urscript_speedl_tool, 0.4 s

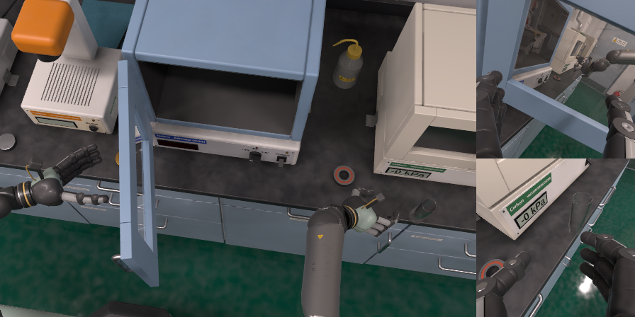R 368 1248 394, 71 61 36, 48 -4 -87, 63, tips 0 -41 145, 23 40 147, 0 40 147, -23 39 147. L -337 1098 424, 95 7 31, 32 -32 -89, 126, tips 0 76 145, 23 -74 147, 0 -74 147, -23 -74 147. Camera 1378, 0 92 39, 100 0 0

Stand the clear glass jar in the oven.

speedl(in_tool([0.001, 0.097, 0.113, -0.23, 0.29, 0.24]), a=5) # right
rq_move(126) # right
set_thumb([0.000, 0.000, 0.000]) # right
set_index([0.000, 0.000, 0.000]) # right
set_middle([0.000, 0.000, 0.000]) # right
set_ring([0.000, 0.000, 0.000]) # right
speedl(in_tool([0.000, 0.000, 0.000, 0.00, 0.00, 0.00]), a=5) # left
rq_move(0) # left
set_thumb([0.000, 0.000, 0.000]) # left
set_index([0.000, 0.000, 0.000]) # left
set_middle([0.000, 0.000, 0.000]) # left
set_ring([0.000, 0.000, 0.000]) # left
